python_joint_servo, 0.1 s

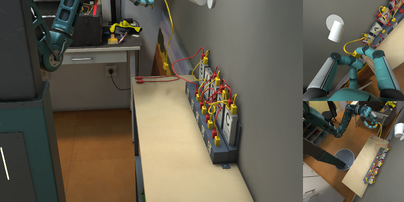R joints 38 14 129 -65 -60 -147, 313 -422 387, -1 -87 -50, 1 50 -87, 18, tips 0 16 118, 15 8 151, -16 9 151. Torso joints 719. Base. Camera -957 -283 688, 87 -10 -48, -11 -99 0
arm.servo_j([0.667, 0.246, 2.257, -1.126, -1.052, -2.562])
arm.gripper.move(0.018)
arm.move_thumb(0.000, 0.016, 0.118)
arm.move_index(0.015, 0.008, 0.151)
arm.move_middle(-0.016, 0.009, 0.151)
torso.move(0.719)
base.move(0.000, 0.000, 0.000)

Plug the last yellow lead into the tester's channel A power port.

arm.servo_j([0.667, 0.245, 2.257, -1.127, -1.052, -2.558])
arm.gripper.move(0.003)
arm.move_thumb(0.001, 0.016, 0.118)
arm.move_index(-0.007, -0.003, 0.137)
arm.move_middle(0.006, -0.004, 0.138)
